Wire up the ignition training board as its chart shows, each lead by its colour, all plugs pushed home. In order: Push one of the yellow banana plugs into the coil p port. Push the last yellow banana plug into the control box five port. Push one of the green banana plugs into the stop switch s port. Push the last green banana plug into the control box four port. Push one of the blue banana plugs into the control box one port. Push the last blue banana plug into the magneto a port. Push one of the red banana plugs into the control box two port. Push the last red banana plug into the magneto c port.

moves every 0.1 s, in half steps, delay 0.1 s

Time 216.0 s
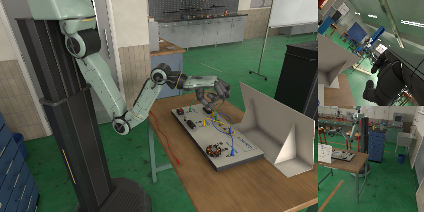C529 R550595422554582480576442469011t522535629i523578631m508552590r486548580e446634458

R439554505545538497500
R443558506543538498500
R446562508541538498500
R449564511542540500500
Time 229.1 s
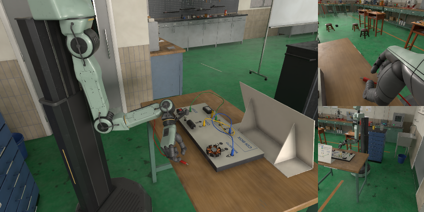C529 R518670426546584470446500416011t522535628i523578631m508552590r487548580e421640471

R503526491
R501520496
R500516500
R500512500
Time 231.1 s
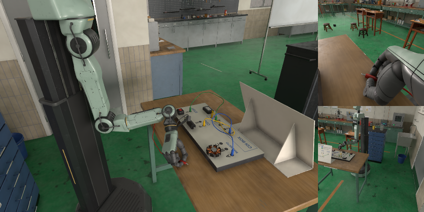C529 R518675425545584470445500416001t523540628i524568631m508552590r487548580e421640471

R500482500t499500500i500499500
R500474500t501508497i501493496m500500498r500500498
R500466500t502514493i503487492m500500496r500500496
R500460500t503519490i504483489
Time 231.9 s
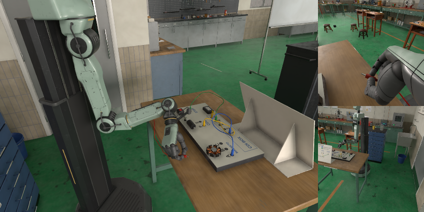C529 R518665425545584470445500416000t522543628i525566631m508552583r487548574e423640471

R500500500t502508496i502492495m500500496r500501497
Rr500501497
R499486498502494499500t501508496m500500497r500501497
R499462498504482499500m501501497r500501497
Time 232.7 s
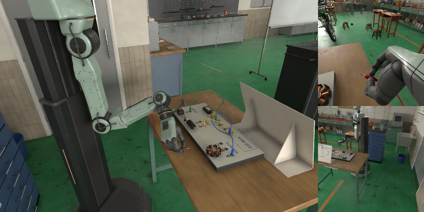C529 R520651427552584487474501403000t522542628i525566631m508554576r487552568e416640471

R516458527490450503500t501513494i502487492
R517460530487452504500t502515493i503485491
R518462532484452503500t502517491i503484489
R518462532484452501500t503518490i503482488
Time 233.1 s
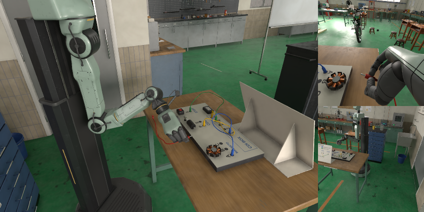C529 R524642434552585499512491401000t522543628i526566631m508554576r487552568e411640471

R516462533482454501500
R514460533479454500500
R513460536477456499500
R511460536475458499500
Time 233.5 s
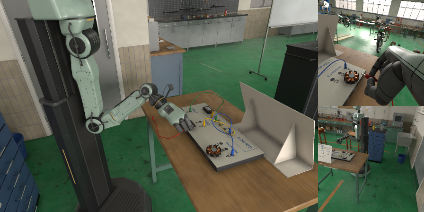C529 R527633442551586503545476414000t522543628i525566631m508554576r487552568e408640471

R509458537474458497500
R509458537472458498500
R509460537470460496500
R511462538469460494500
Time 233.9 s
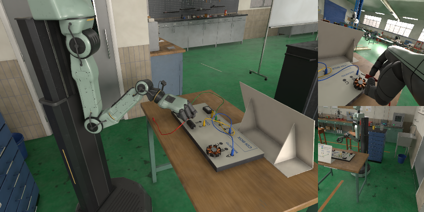C529 R529624450551586499569458440000t522543628i525566631m508554576r487552568e407640471

R514464542469460494500
R517466543467462495500
R523474543467464495500
R532484545468464497500
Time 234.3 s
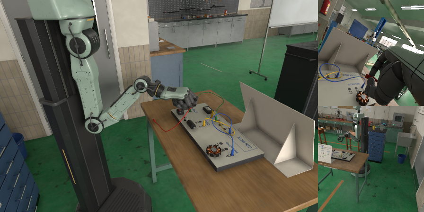C529 R533616460555583493580445475000t522543628i525566631m508554576r487552568e409640471

R540494543466464498500
R547506538465464500500
R551518533465466502500
R553526530463466503500
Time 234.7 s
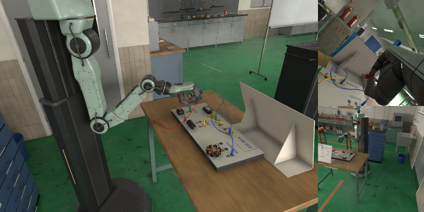C529 R543617468558580485581444513000t522543628i525566631m508554576r487552568e417640471

R552530528463466503500t502518490i504482487
R551534525463466503500
R550540523463466503500
R552542520465466502500
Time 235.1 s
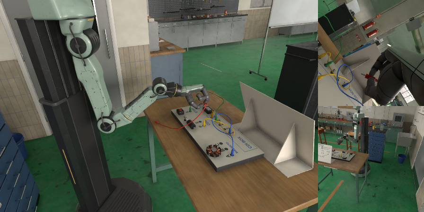C529 R555624474561576477574455549000t522543628i525566631m508554576r487552568e426639470

R552544520465464502500
R550548521465464502500
R547550519465464502500
R547552517467462501500
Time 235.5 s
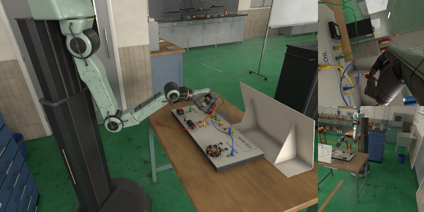C529 R566634478567569475557473578000t522543628i525566631m508554576r487552568e436638470

R548554515469460501500
R547558511470460498500
R547560505472462498500
R549562498477468499500
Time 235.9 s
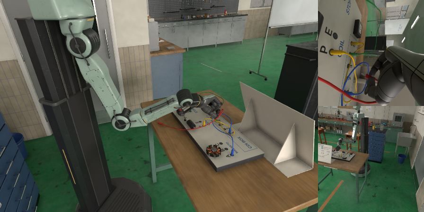C529 R577646481575563480531494595000t522543628i525566631m508554576r487552568e447635468

R544556495485478500500
R536548494t503519490i504481488
R526534495500498500500
hold
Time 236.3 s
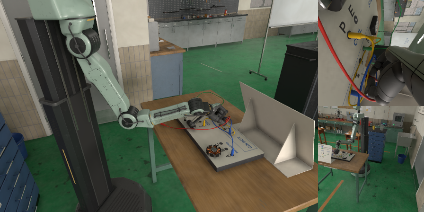C529 R586657480577561484521500598000t522543628i525566631m508554576r487552568e454632467

Rt503518491i504483489r500500499
R498500499t502516492i503484490
Rt502512495i503488493m500500499
Rt502510496i502490495
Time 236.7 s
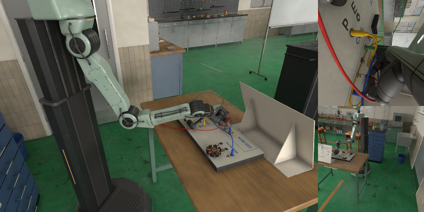C529 R586657480577561484521500598000t522543629i527566632m508554576r487552567e454632467

Ri500490494
hold
hold
hold
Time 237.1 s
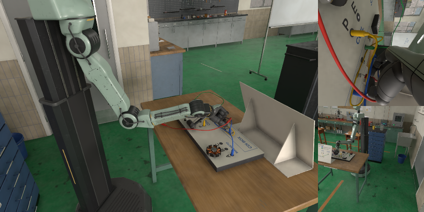C529 R586657480577561484521500598000t522542629i526565632m509554575r487552567e454632467

R502502499
R510508499
R518514499
R513514500
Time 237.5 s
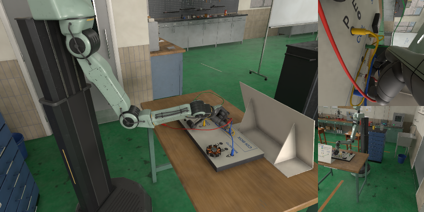C529 R588659480577562484521500598000t522542629i526565632m509554575r487552567e456631467

R504510499
R498508501
R496508501
R492506500
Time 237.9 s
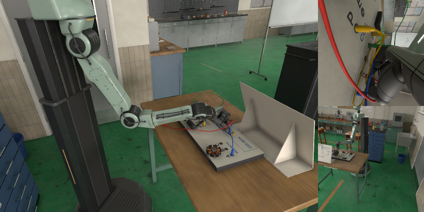C529 R588660480577561483521500598000t522542629i526565632m509554575r487552567e456631467

R485504500t502512494i501488493m500500501
R480502502t503514493i502486492
R480504502t503516491i503484490
Rt504518490i504483488
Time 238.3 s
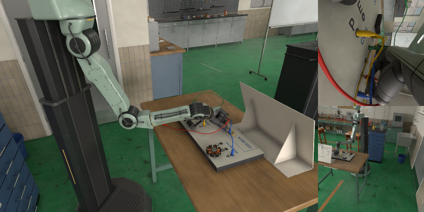C529 R585660480577561484521500598000t521543629i524566632m508554576r487552567e453632467

R498504499t503520489i504481487
Rt504521488i505480486
R500504500
hold
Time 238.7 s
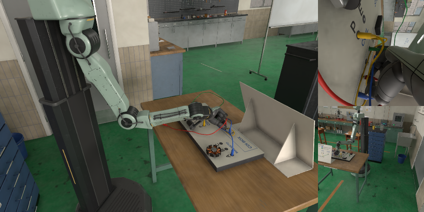C529 R585660480577561484521500598000t521543629i524566632m508554576r487552567e453632467

hold
R499510498
R499514498
R499516498
